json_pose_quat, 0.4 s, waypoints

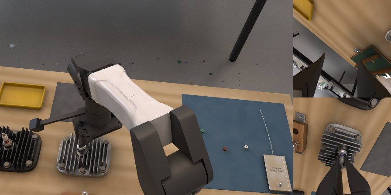R 248 -110 74, 0 1 -100, 85 53 1, 11. L 328 316 120, 49 -17 -85, -36 85 -38, 75. Camera -124 -212 832, 57 -5 -82, 9 -99 12
{"right": {"position": [0.248, -0.110, 0.074], "rotation": [0.003, -0.483, -0.876, -0.004], "gripper": 0.011}, "left": {"position": [0.328, 0.316, 0.120], "rotation": [0.228, -0.230, 0.935, -0.148], "gripper": 0.075}}

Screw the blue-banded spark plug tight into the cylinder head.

{"right": {"rotation": [0.005, -0.618, -0.786, -0.006], "gripper": 0.008}, "left": {"position": [0.328, 0.317, 0.120]}}
